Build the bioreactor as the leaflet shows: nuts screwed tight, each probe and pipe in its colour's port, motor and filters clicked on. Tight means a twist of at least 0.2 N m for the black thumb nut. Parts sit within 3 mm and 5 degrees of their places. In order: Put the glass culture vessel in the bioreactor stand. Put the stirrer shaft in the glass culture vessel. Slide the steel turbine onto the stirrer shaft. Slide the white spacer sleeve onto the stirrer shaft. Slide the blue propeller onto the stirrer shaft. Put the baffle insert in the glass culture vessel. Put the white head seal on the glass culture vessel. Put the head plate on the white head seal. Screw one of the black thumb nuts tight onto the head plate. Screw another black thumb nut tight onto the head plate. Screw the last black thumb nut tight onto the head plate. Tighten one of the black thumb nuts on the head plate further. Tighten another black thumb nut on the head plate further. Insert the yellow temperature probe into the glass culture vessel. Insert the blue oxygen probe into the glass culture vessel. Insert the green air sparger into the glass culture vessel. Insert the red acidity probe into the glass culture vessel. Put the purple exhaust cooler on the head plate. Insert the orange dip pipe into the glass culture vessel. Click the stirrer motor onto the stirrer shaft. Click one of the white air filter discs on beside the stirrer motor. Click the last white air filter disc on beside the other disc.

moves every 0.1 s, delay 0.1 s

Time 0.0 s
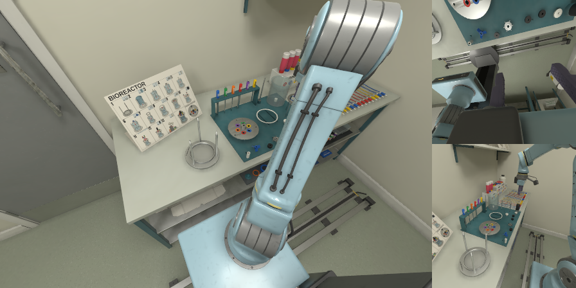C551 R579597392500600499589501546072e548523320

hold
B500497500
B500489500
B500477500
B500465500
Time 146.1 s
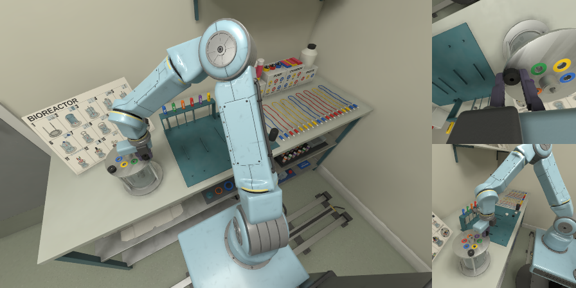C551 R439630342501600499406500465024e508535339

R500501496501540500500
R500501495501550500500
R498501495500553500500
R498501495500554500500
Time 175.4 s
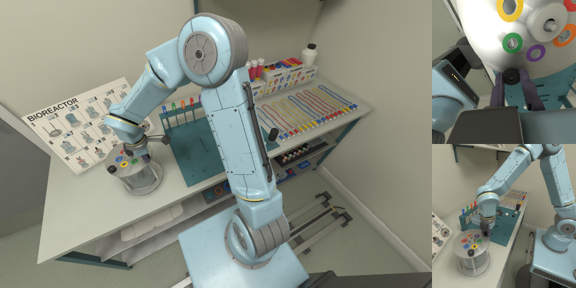C551 R438631338501600499466501594024e501529327

R494500500501556500500
R494500501501557500500
R495500502501556500500
R496500503501556500500
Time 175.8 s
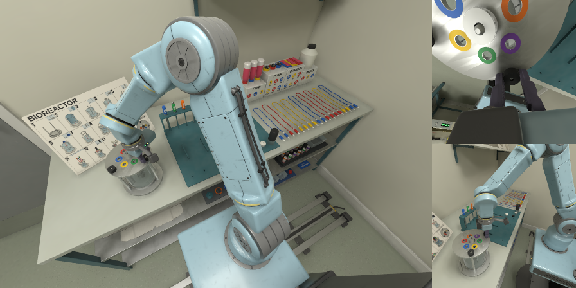C551 R435631338501600499549500587024e496528321

R497500504500556500500
R497500505500557500500
R499500505500556500500
R500500506500557500500
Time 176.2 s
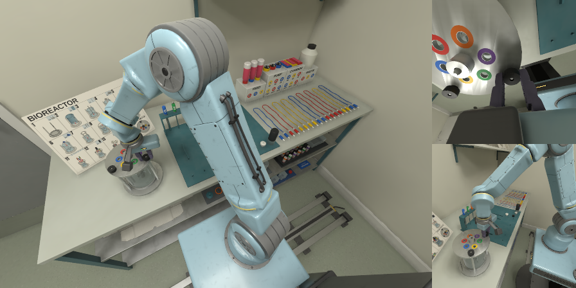C551 R434631340501600499598500522024e491528316

R501500505500557500500
R502500505500556500500
R503500504500556500500
R504500504500555500500e496499492
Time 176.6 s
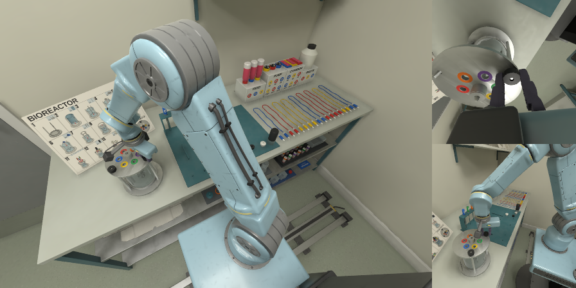C551 R434631343501600499580499440024e488527311

R505500502500550500500e497499493
R504500501500544500500
R504500500500536500500
R503500500500529500500
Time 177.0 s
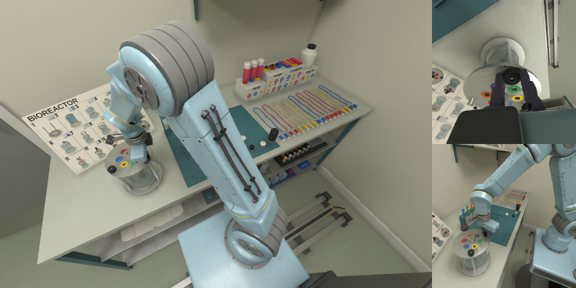C551 R436631344500600499521499402024e486527307

R502500500500519500500
hold
hold
hold
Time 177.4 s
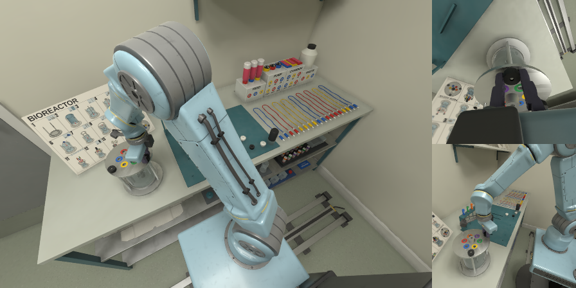C551 R436631344500600499498499400024e485527305

hold
R500500499
hold
hold
R500500499500500500512
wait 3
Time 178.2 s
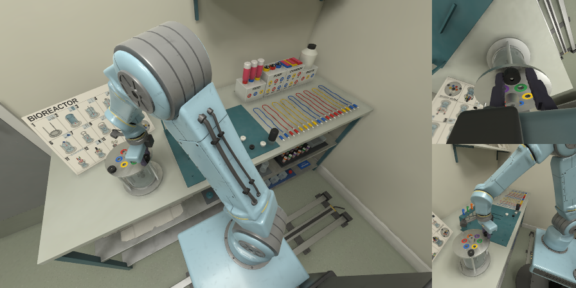C551 R436631344500600500498500400036e485527305

R500500500
R500500502
R500500504
hold
hold
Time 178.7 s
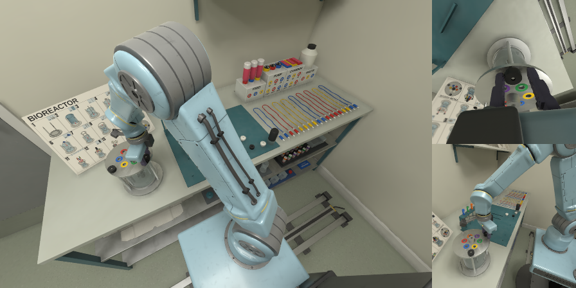C551 R436631345500600499498499400036e485527306

hold
R502486501
R506474502501498500500
R517479505501487500500
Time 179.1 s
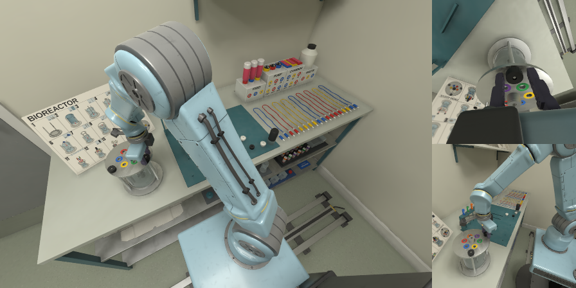C551 R437629345501600499498499400036e486527305

R528494509500476500500
R538507513500469500500
R544514514500465499500
R545518514500464499500
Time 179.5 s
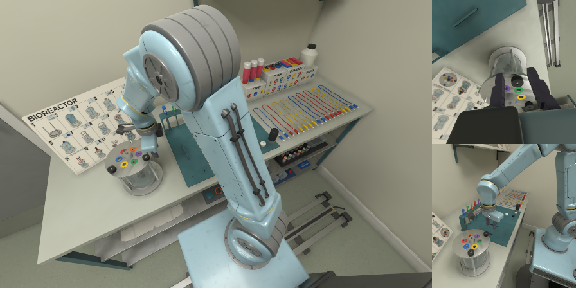C551 R448625349500600500530500405036e495523306

R545518514500464500500
R546518514500464500500
R547518515500463499500
R546518515500463499500
